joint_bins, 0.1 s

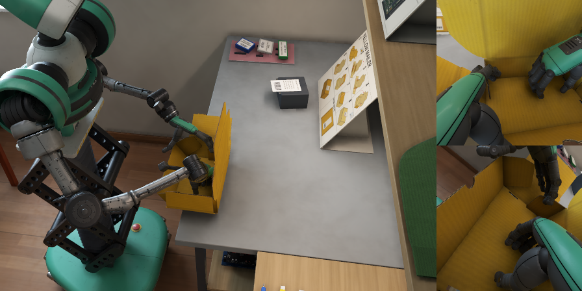R joints 32 30 -45 91 67 -73 -54, 426 -63 820, 0 -7 -100, 1 100 -7, 46, tips 15 16 124, 21 77 126, 4 77 126, -12 78 122, -28 80 109. L joints -18 21 -18 126 18 -47 44, 369 56 858, 9 -62 -78, -99 -12 -2, 96, tips 15 36 106, 21 -130 107, 5 -130 109, -14 -135 101, -30 -123 85. Torso joints 322. Base. Camera 646 -1051 2000, -11 71 -70, 99 14 -1

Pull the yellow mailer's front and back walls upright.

128 128 128 128 128 128 128 117 128 128 128 128 128 128 128 128 128 128 128 128 128 128 128 127 129 128 127 129 131 127 255 128 128 128 128 128 128 128 128 128 128 128 128 128 128 128 128 128 128 128
